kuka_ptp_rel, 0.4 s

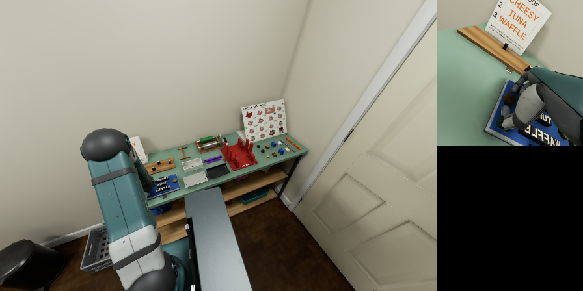R joints 77 41 123 -22 13, 194 -485 16, 14 0 -99, 4 -100 0, 23, tips 17 21 107, 16 74 108, 7 43 74. Torso joints 637. Base. Head -105 41. Camera -82 92 797, -20 -73 -66, -97 26 0

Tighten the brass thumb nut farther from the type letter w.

PTP_REL {A1 -0.80, A2 -0.31, A3 -0.96, A4 1.79, A5 -15.72}
GRIP(22.4)
SET_thumb({thumb_x -0.9, thumb_y 1.9, thumb_z -0.1})
SET_index({index_x 0.0, index_y -1.1, index_z -0.2})
